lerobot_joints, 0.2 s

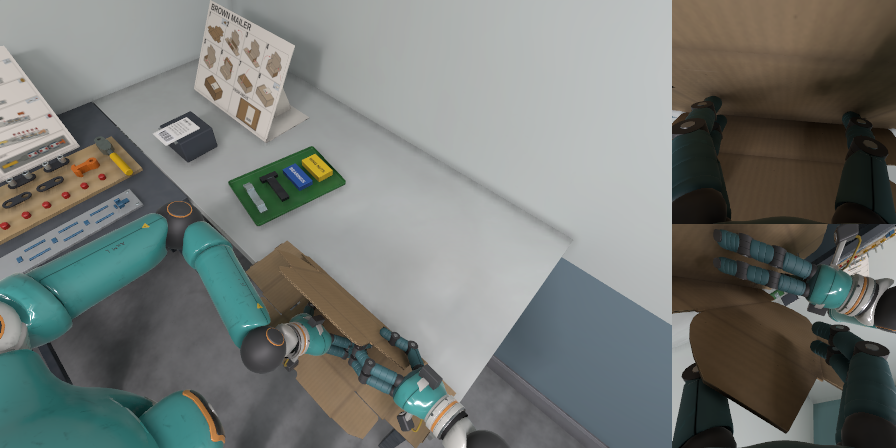R joints 32 44 -12 108 110 -61 -117, 449 -87 131, 14 96 -23, -87 23 43, 59, tips 0 -38 145, 12 38 147, -12 38 146. L joints 78 34 -78 120 25 -93 10, 464 5 19, 71 -7 -71, 5 100 -5, 126, tips 0 76 145, 12 -75 146, -12 -74 147. Torso joints 474. Base. Camera 240 -182 759, 44 41 -80, 70 -72 2
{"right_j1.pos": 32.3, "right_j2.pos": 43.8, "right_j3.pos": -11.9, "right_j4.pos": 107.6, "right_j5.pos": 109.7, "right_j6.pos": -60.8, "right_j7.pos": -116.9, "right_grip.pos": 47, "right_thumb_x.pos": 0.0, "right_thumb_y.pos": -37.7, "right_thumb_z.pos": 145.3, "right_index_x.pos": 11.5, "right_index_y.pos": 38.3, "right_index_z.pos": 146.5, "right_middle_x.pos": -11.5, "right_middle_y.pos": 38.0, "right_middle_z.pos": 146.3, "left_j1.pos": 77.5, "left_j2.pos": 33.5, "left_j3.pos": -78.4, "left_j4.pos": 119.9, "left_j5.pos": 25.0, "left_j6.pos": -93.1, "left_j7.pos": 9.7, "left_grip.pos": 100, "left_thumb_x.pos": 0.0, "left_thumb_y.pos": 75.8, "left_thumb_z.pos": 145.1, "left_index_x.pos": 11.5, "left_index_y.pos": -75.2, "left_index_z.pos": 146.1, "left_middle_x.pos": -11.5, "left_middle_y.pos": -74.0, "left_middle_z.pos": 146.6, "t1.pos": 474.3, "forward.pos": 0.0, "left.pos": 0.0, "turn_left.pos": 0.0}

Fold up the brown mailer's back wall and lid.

{"right_j1.pos": 37.3, "right_j2.pos": 42.7, "right_j3.pos": -12.1, "right_j4.pos": 99.7, "right_j5.pos": 114.1, "right_j6.pos": -60.1, "right_j7.pos": -103.2, "right_grip.pos": 47, "right_thumb_x.pos": 0.0, "right_thumb_y.pos": -39.1, "right_thumb_z.pos": 145.7, "right_index_x.pos": 11.5, "right_index_y.pos": 38.4, "right_index_z.pos": 146.5, "right_middle_x.pos": -11.5, "right_middle_y.pos": 38.0, "right_middle_z.pos": 146.2, "left_j1.pos": 77.2, "left_j2.pos": 33.4, "left_j3.pos": -79.0, "left_j4.pos": 118.9, "left_j5.pos": 25.0, "left_j6.pos": -92.3, "left_j7.pos": 9.4, "left_grip.pos": 94, "left_thumb_x.pos": 0.0, "left_thumb_y.pos": 69.8, "left_thumb_z.pos": 147.3, "left_index_x.pos": 11.5, "left_index_y.pos": -71.0, "left_index_z.pos": 147.3, "left_middle_x.pos": -11.5, "left_middle_y.pos": -74.0, "left_middle_z.pos": 146.6, "t1.pos": 473.5, "forward.pos": 0.1, "left.pos": 0.0, "turn_left.pos": 0.0}
